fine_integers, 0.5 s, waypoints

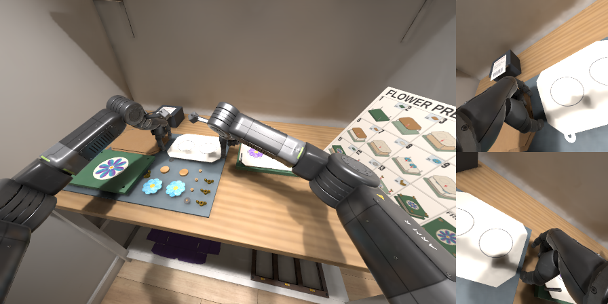R 653 7 43, 3 6 -100, 95 -30 1, 40, tips 15 9 124, 15 84 126, 6 44 74, -10 40 66, -21 39 59. L 700 263 43, 1 -7 -100, -100 6 -1, 40, tips 15 -9 125, 15 -84 125, 6 -43 75, -10 -40 66, -21 -39 60. Base. Head 0 30. Camera 183 2 432, 76 0 -65, 0 -100 0
65274,695,4264,-25073,-18444,-942,3971,1494,915,12450,1500,8412,12550,622,4361,7404,-1017,4020,6604,-2129,3937,5912,70047,26302,4311,21203,-22570,853,3958,1495,-900,12469,1481,-8406,12519,646,-4309,7458,-1004,-4035,6616,-2146,-3920,5973,0,0,0,12,5165

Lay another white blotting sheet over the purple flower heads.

65232,711,3090,-25067,-18449,-959,3953,1500,963,12474,1501,8468,12554,624,4364,7373,-1027,4028,6592,-2113,3988,5869,70065,26279,3098,21186,-22582,870,3984,1499,-889,12467,1483,-8505,12518,647,-4310,7469,-1007,-4034,6674,-2113,-3923,6025,7,14,-4,10,5166
